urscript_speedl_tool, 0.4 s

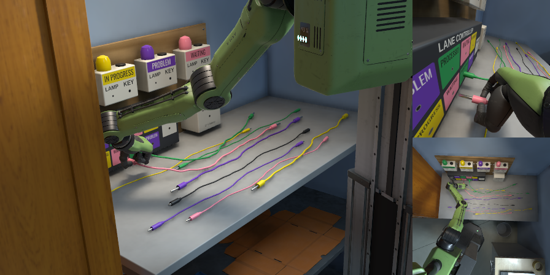R -248 600 1362, -22 93 30, 75 -3 67, 3, tips 17 34 106, 19 58 108, 7 45 63, -10 44 55. Base. Camera 1455, -2 36 93, 100 6 0

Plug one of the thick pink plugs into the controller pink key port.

speedl(in_tool([0.023, -0.004, 0.008, 0.02, -0.01, 0.04]), a=5)
rq_move(255)
set_thumb([0.000, 0.000, 0.000])
set_index([0.000, 0.000, 0.000])
set_middle([0.000, 0.000, 0.000])
set_ring([0.000, 0.000, 0.000])
set_base([0.000, 0.000, 0.000])
